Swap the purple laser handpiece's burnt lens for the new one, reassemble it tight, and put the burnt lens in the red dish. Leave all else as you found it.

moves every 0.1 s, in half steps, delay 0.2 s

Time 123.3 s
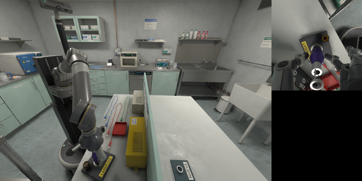C528 R448630322500600500425500566055t500460675i530606670m500539678r470612667e408522404

Ri500511492
Rt500500501i500507494r500505496
R498486501r500505496
R498462501r500505496
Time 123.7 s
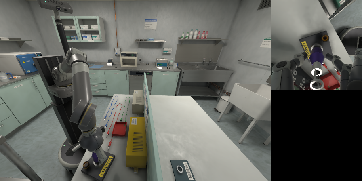C528 R449630322500600500425500566060t500457675i530622659m500540678r470616665e408522404

R500432500499494498500r500505495
R498410501499480496500i500501499r500505495
R496400505498462494500
R493402510497446492500r500503497
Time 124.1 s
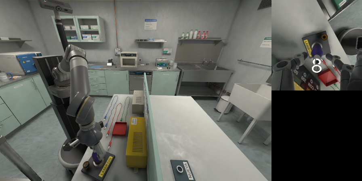C528 R449620322501600499422501563060t500457676i530624657m500540678r470620661e407518406

R491424517496438491500
R484462522494440492500r500503497
R483506523491436492500t500505500m500495500r500506495e455452507
R481544525487424490500e452462496
